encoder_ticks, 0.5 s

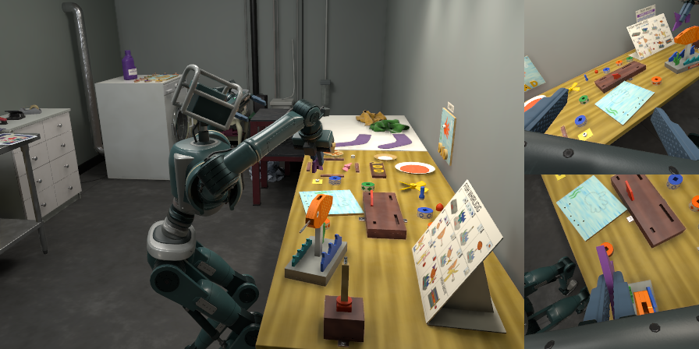R joints 4 115 29 104 -38 82 -29, 371 -297 294, 30 49 -82, 85 -53 0, 7. L joints -19 70 91 126 -47 83 -28, 253 327 341, 69 -67 -27, -71 -55 -44, 110. Torso joints 246. Base. Camera 26 -1614 709, 12 94 -32, 99 -14 -3
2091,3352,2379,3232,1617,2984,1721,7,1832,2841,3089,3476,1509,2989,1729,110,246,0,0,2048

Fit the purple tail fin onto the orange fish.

2038,3320,2342,3199,1579,2959,1662,0,1832,2841,3089,3476,1509,2990,1729,110,246,0,0,2048
